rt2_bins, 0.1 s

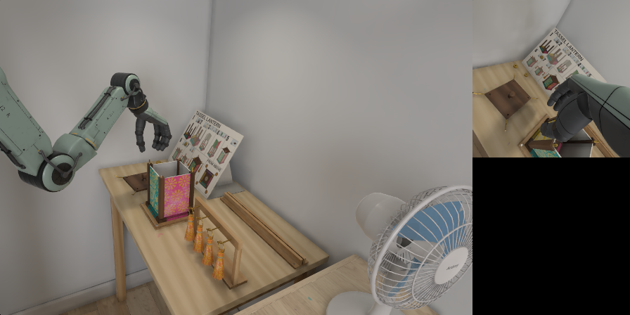R 208 566 226, -4 -7 -100, 44 89 -8, 41, tips 19 26 149, 27 87 150, 5 86 150, -16 87 145. Base. Camera 672 -430 660, -12 91 -39, 98 18 10

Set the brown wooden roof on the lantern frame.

0 119 141 118 129 127 138 163 128 128 128 128 128 128 128 128 128 128 128 128 128 128 128
